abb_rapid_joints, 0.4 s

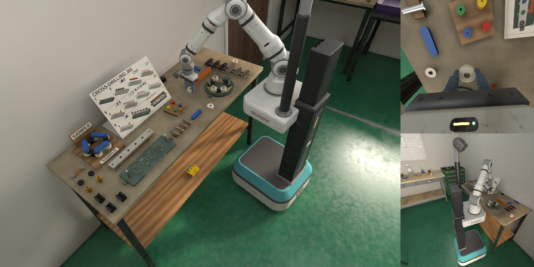R joints -39 33 108 0 39 -53, 462 323 99, 1 1 -100, 100 2 1, 38. Torso joints 540. Base. Camera -546 1135 1136, 51 -43 -75, -71 -70 -8
MoveAbsJ [-38.7,33.1,107.7,0.1,38.6,-52.6], vmax, fine, tool0;
g_MoveTo 37.8;
Set_torso [540.1];
Set_base [0.0,0.0,0.0];

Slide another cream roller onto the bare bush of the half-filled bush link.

MoveAbsJ [-28.4,28.1,118.0,-0.1,33.5,-62.7], vmax, fine, tool0;
g_MoveTo 27.9;
